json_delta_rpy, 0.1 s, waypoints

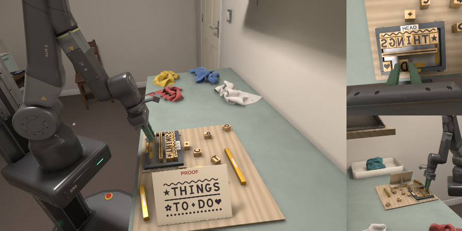R 334 193 73, 23 11 -97, 45 -89 0, 21. Base. Camera 681 -294 519, -38 76 -53, 92 39 -9

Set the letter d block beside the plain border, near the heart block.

{"arm": {"position": {"x": -2.6, "y": 0.5, "z": -2.0}, "rotation": {"roll": 0.5, "pitch": 0.1, "yaw": 0.4}, "grip": 0.17}, "base": {"forward": 0.4, "left": -0.6, "turn_left": 0.0}}
